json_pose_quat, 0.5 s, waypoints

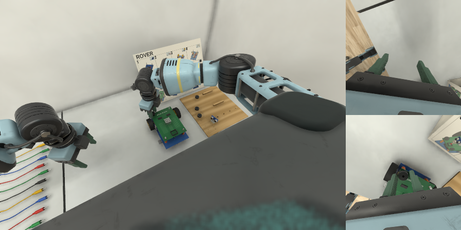R 545 -127 844, 1 0 -100, 68 -73 1, 33. L 432 163 911, 1 0 -100, 88 -47 1, 78. Base. Camera 143 -34 1371, 52 -27 -81, -46 -89 0
{"right": {"position": [0.545, -0.127, 0.844], "rotation": [0.002, 0.931, 0.366, 0.003], "gripper": 0.033}, "left": {"position": [0.432, 0.163, 0.911], "rotation": [0.002, 0.859, 0.513, 0.003], "gripper": 0.078}, "base": [0.000, 0.000, 0.000]}

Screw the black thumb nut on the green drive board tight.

{"right": {"position": [0.544, -0.127, 0.844], "rotation": [0.003, 1.000, 0.009, 0.001], "gripper": 0.000}, "base": [0.000, 0.000, 0.001]}
